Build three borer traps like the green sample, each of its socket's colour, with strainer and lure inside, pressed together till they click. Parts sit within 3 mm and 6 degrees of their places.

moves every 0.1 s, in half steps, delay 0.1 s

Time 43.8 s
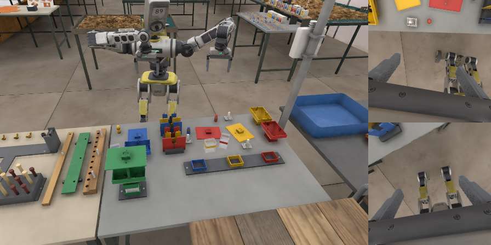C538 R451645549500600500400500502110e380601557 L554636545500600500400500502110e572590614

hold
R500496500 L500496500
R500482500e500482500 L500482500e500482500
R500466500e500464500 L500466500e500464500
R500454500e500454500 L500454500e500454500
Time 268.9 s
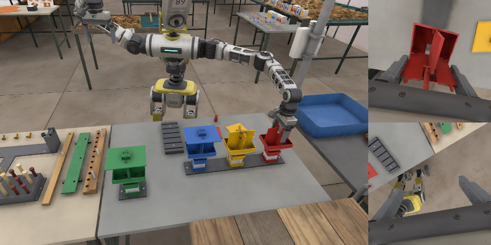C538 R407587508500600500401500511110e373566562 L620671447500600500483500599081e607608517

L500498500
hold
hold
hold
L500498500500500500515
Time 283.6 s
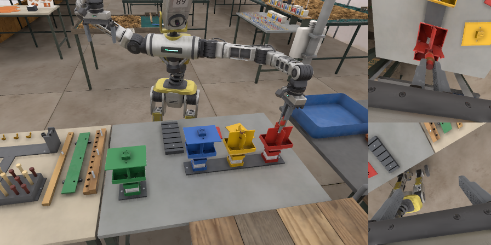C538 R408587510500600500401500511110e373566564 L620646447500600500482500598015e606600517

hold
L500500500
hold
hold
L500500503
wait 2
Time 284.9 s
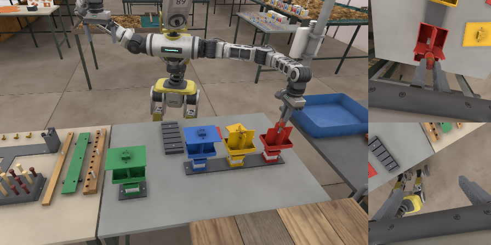C538 R407587510500600500401500511110e373566564 L620648447500600500482500598015e606601517

L500530500
L500534500
L500534500
L500526500
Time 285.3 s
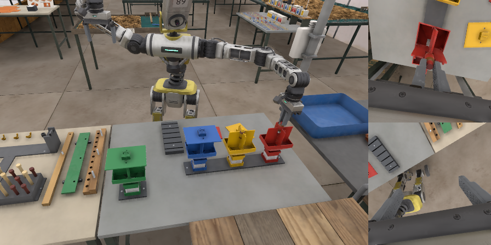C538 R408587510500600500401500511110e373566564 L620654447500600500482500598015e606603518

L500520500
hold
hold
hold
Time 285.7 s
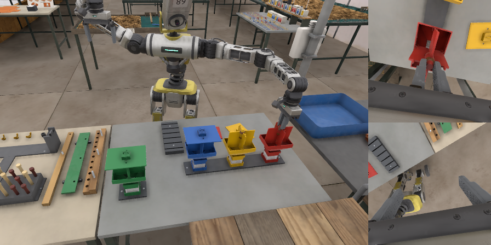C538 R408587510500600500401500511110e373566564 L620658447500600500482500598015e607605518

L500500500500502500513
hold
hold
hold
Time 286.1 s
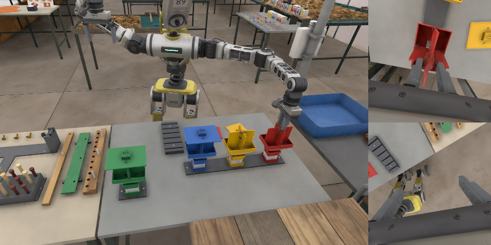C538 R408587510500600500401500511110e373566564 L620658447500600500483500598028e607605518

hold
L500498500
hold
L500496500
L498486503
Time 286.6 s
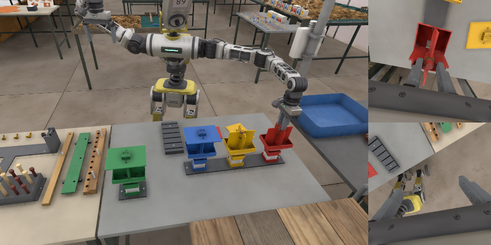C538 R408587510500600500401500511110e373566563 L620658447500600500483500598028e607605518

L498468506502498501500
L493458515
L484462531500496500500
L475478549500494500500
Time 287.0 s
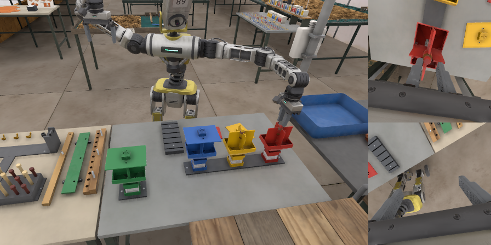C538 R408587510500600500401500511110e373566563 L619652448500600501482499598028e607603519

L468496564500490500500
L462516572500490500500
L458538577500490500500
L460554575502490501500
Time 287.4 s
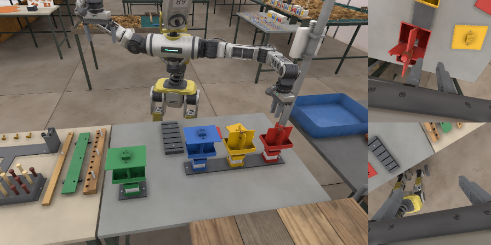C538 R408587510500600500401500511110e373566563 L612651461500600500476500597028e614605533

L462564572500490503500
L465568569500490503500
L465570569502492501500
Re501500498 L464570566502492501500e504516554
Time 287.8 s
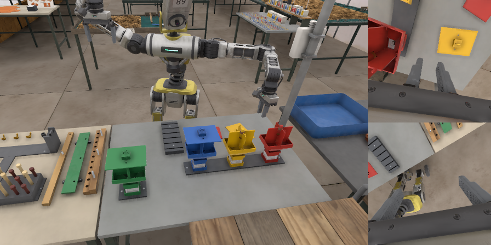C538 R408587510500600500401500511110e373566563 L604664477500600500468500595028e618609548

L464570566502492501500
L467566563500492500500
L469562562500492500500
L474552550500492500500
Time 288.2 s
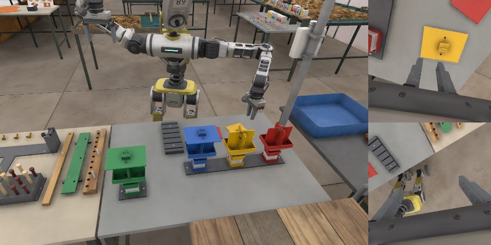C538 R408587510500600500401500511110e373566563 L597679491500600500463500593028e618611559

L479540537
L487526523502498501500
L494510511
hold
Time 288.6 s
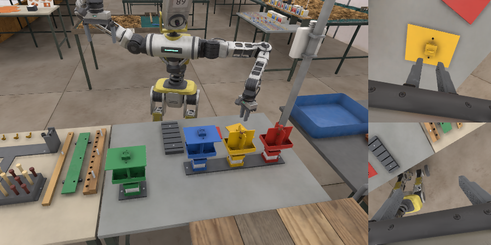C538 R408587510500600500401500511110e373566563 L592688500500600500459500591028e618611563

hold
hold
L500518500498498499525
L500538500
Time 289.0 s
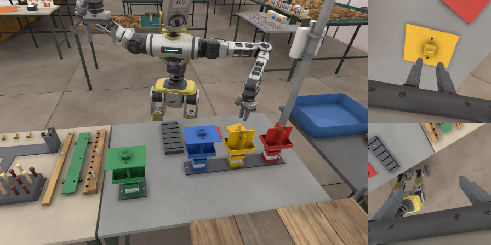C538 R408587510500600500401500511110e373566563 L592688500500600500459500591028e618611563

L500546500
L498544499
L499544502
L500544500
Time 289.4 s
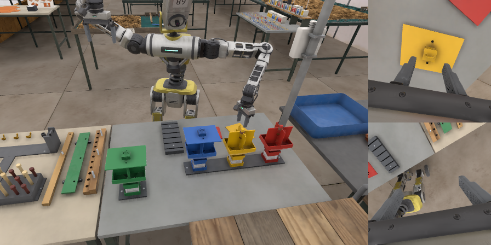C538 R408587510500600500401500511110e373566563 L592698500500600500458500591053e618611559

L500548500
L500550500
L500544500
L500532500
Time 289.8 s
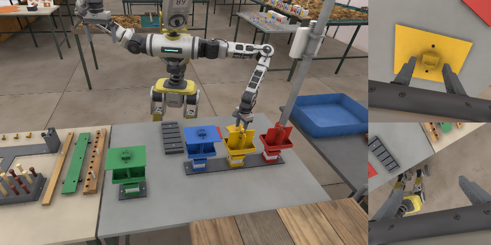C538 R408587510500600500401500511110e373566563 L592709500500600500458500591053e618611553

L500516500
hold
hold
L500500500500500500460
L500500500500500500460
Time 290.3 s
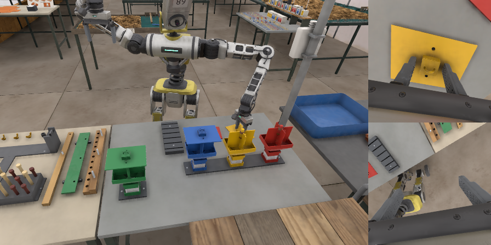C538 R408587510500600500401500511110e373566563 L592712500500600500458500591053e618611550

L500500500500500500460
hold
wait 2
L500480500
L498456499499498502500
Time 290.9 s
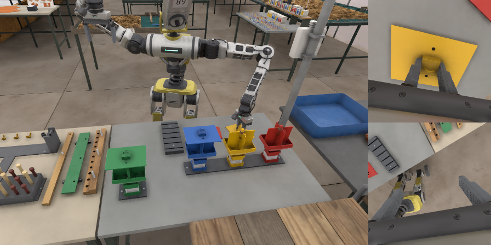C538 R408587510500600500401500511110e373566563 L592712500500600500458500591031e618611550

L498434493499496502500
L497420485500492500500
L492412468501482498500
L487412457503472500500
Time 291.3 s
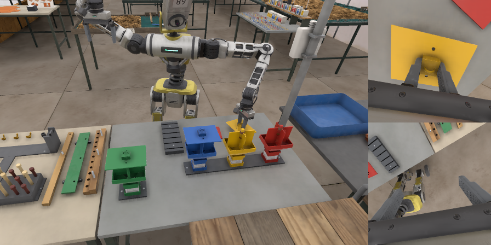C538 R408587510500600500401500511110e373566563 L591699499499600499455501589031e619610557

L483416447502468501500
L483420441500464500500
L482420438500462500500
L482420438500462500500
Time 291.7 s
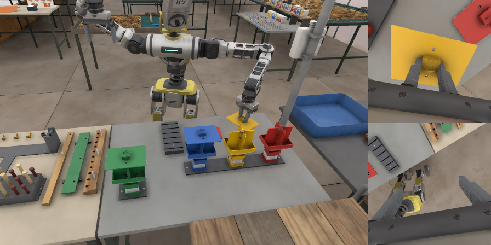C538 R408587510500600500401500511110e373566563 L588680488500600500435500576031e618610552

L484422439500464500500
L483422437500464500500
L482424435500460500500e482478435
L480428431500458500500e476472433
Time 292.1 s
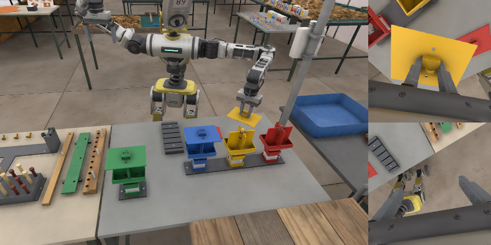C538 R408587510500600500401500511110e373566563 L584663474499600500417499555031e616608539

L478438424498454499500e469470426
L477450419498450499500
L477470416500450500500
L477488416500450500500
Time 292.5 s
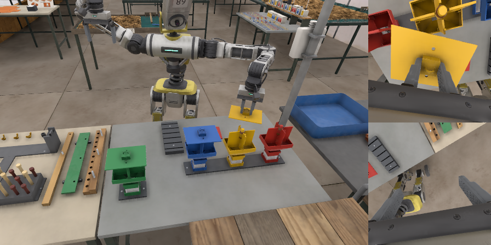C538 R407587510500600500401500511110e373566563 L579649458500600500403500523031e610602523

L479504423500454500500
L481514433497460500500
L487522455497472500500
L494526475500484500500
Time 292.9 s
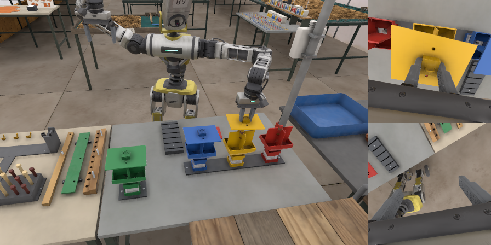C538 R407587510500600500401500511110e373566563 L575648441499600500401499489031e599600509

L499518492
L500506497
hold
hold
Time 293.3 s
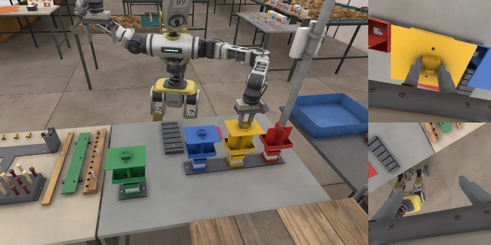C538 R408587510500600500401500511110e373566563 L574652438499600500402499482031e597601506

L500504500
L500510500498500499500
L499514502
L499516502e502500501
L500520500e500498500
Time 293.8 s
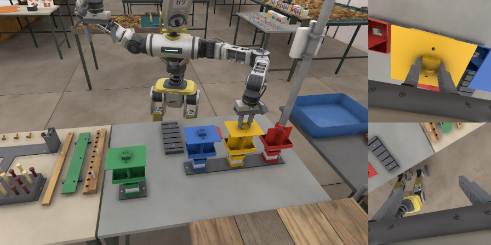C538 R408587510500600500401500511110e373566563 L574654438500600499402500482031e597602506

L500520500
L500518500
L500516500
L501524498
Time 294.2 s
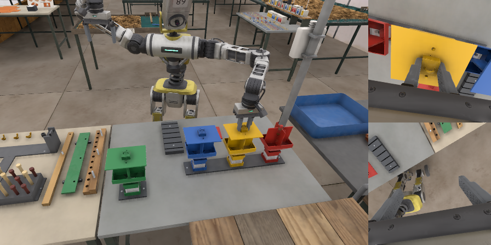C538 R407587510500600500401500511110e373566563 L574657438500600500402500482031e597602506

L501530498
L501538498
L501542498
L503542500
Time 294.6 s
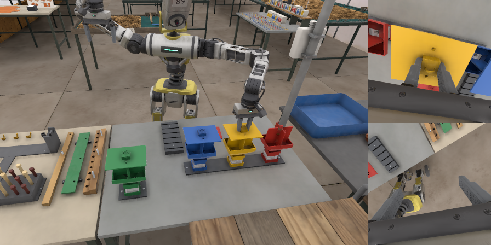C538 R407587510500600500401500511110e373566563 L573658438500600499402500482031e597602506

L503540500
L503532500
L503520500
L502510501
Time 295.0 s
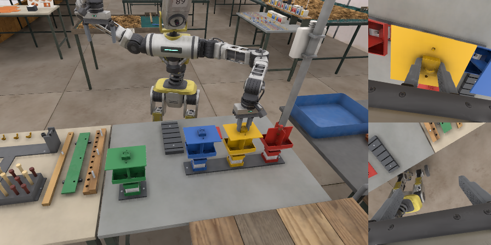C538 R407587510500600500401500511110e373566563 L573658438500600499402500482031e597602506

L502502501
L502500501
hold
hold
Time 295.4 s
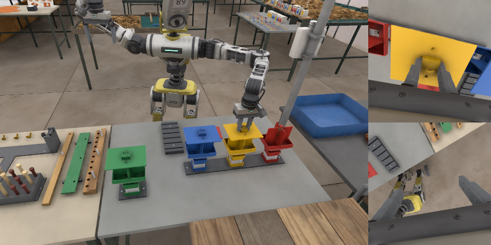C538 R408587510500600500401500511110e373566563 L573657438500600499402500482031e597602506

L500500500502502501521
L500498500
hold
hold
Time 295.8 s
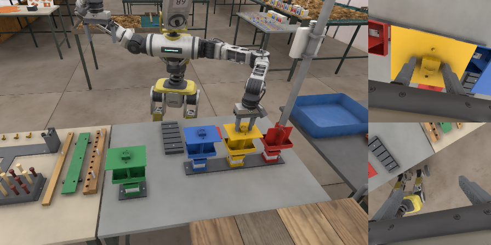C538 R408587510500600500401500511110e373566563 L574657438499600500402499483052e597602506

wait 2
L500498500
L500496500
L500484500
L500466500501500498500
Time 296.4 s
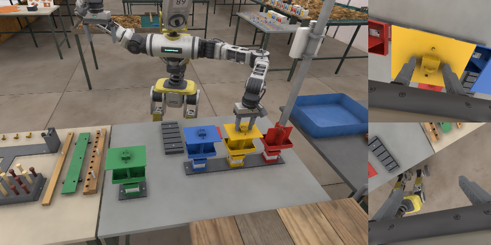C538 R408587510500600500401500511110e373566563 L574656438499600500402499483052e597602506

L498454506
L493454515
L487466530502500501500
L476486547502502501500
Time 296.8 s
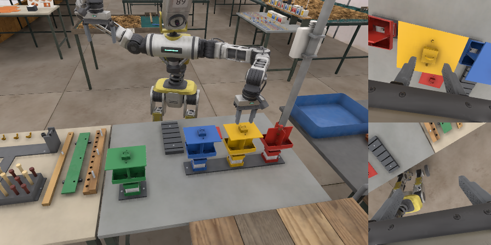C538 R407587510500600500401500511110e373566563 L572647440500600500402500483052e597599507

L469510562500504500500e530500536
L464528576500504500500
L460542581500504500500
L460552581502504501500
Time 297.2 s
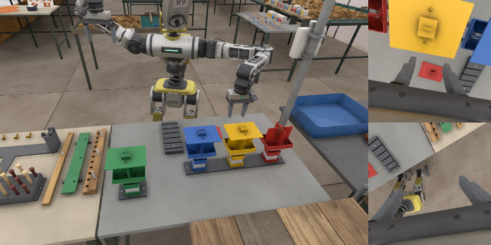C538 R407587510500600500401500511110e373566563 L565650455500600500401500485052e603600514

L462560575502504501500
L462566572502504501500
L465568569500504500500
L467570568500504500500
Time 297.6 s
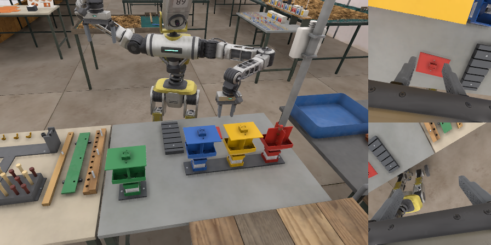C538 R408587510500600500401500511110e373566563 L557663471500600500401500488052e608604521

L467570568502504501500
L466570567502504501500
L467566565500504500500e500512497
L468564564500504500500
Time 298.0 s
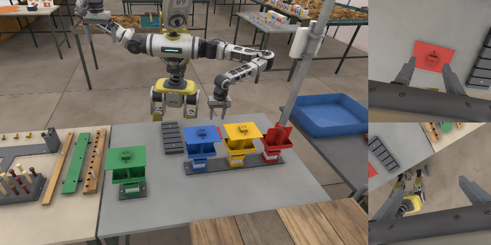C538 R408587510500600500401500511110e373566563 L550679486500600501400500491052e610609523

L472554552
L479542540502502501500
L488524526
L494510511
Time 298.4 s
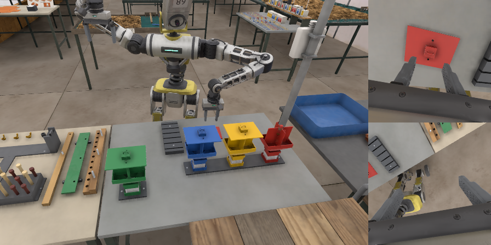C538 R408587510500600500401500511110e373566563 L545689496500600501400500493052e609612522

hold
hold
hold
L500524497497502500500
L501548496
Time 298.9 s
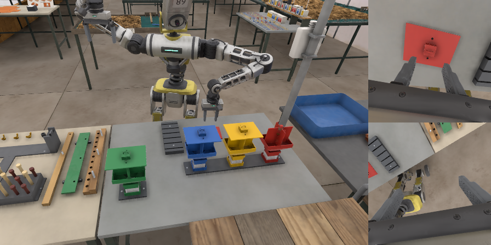C538 R408587510500600500401500511110e373566563 L544690497500600501400500493052e609613521

L500558497498500499500
L498558499
L500558500
L502554501
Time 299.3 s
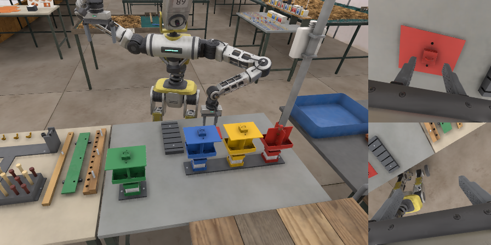C538 R408587510500600500401500511110e373566563 L544701496500600500400500494052e606617518

L500544500e490512487
L498530499
L500516500
hold
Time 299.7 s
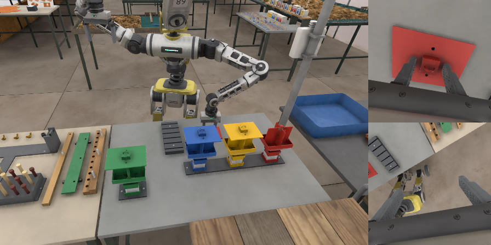C538 R408587510500600500401500511110e373566563 L544711496500600500400500494052e604620515

L500500500
hold
L500500500500500500460
L500500500500500500460
L500500500500500500460
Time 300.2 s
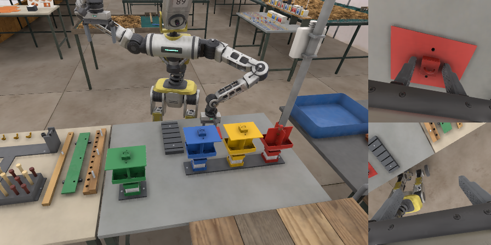C538 R407587510500600500401500511110e373566563 L544712497500600499400500494040e604621515

hold
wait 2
L500476500502500501500
L501450498
L508428493
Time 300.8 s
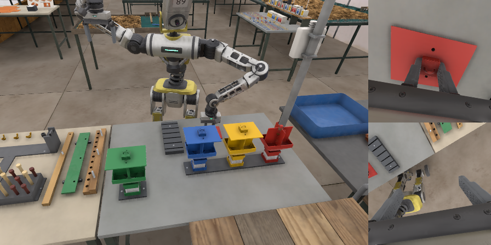C538 R408587510500600500401500511110e373566563 L544710497500600500400500494031e604620516

L520416488
L536410477500498500500
L549410470
L557414466500498500500
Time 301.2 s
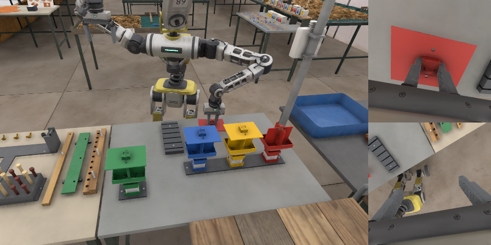C538 R407587510500600500401500511110e373566563 L549693494499600500400499493031e610613524

L561416461
L562418459501498498500
L562420459501496498500
L563420458
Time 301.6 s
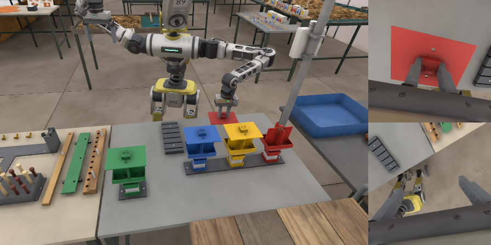C538 R408587510500600500401500511110e373566563 L561674485499600500400499492031e614609534

L563420458500498500500
L566424457500498500500
L571430454
L578442449500496497500
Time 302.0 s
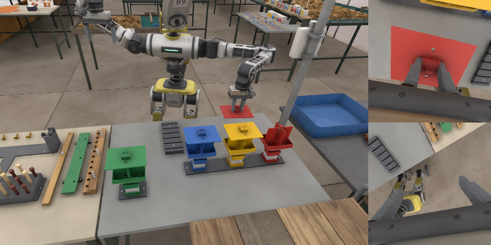C538 R408587510500600500401500511110e373566563 L575656476499600500401499490031e615606536

L581458444e492484481
L588474442500496500500
L592488440500496500500
L592500440498496499500
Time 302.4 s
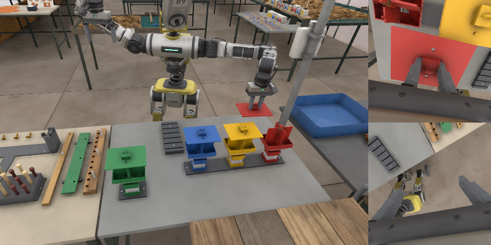C538 R407587510500600500401500511110e373565564 L593646464499600500401499488031e614604532

L591506439500496497500
L585516442500496497500
L575524449e471494450
L553528465e477496464
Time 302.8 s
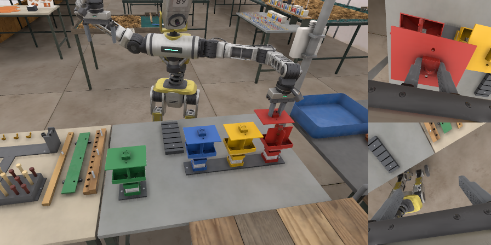C538 R408587510500600500401500511110e373565564 L612647451498600501401498485031e609602522

L530528480497498498500
L513520493
hold
hold
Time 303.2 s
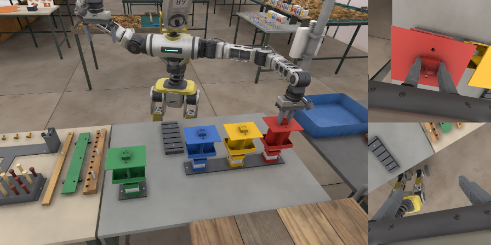C538 R408587510500600500401500511110e373566563 L620653447499600500401499484031e606603517

hold
L498504499501500498500
L498508499
L498510499
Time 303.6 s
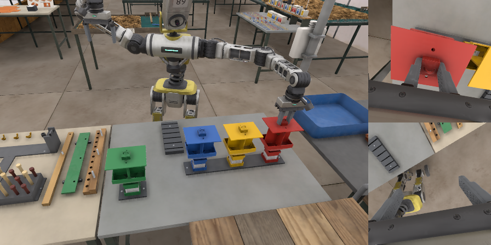C538 R408587510500600500401500511110e373566563 L620653446500600500401500484031e606603517

L500514500
L500518500
L500520500
L500518500
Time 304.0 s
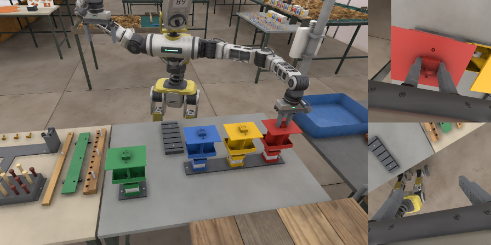C538 R408587510500600500401500511110e373566563 L620657446500600500401500484031e606604517

L499516502
L500524500
L503530500
L503538500
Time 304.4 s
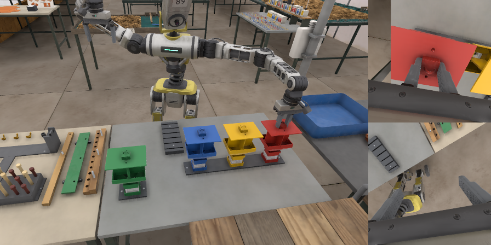C538 R407587510500600500401500511110e373566563 L620657446501600499401501484031e606604517

L502544501
hold
L503542500
L503532500
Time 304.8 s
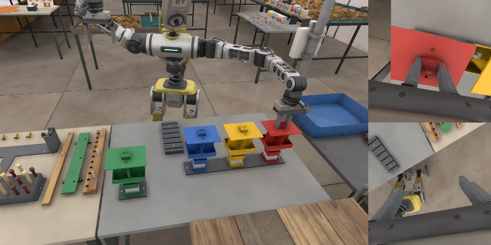C538 R407587511500600499401500511110e373566563 L620657446501600499401501483031e606605517

L503522500
L503512500
L502502501
L500500500
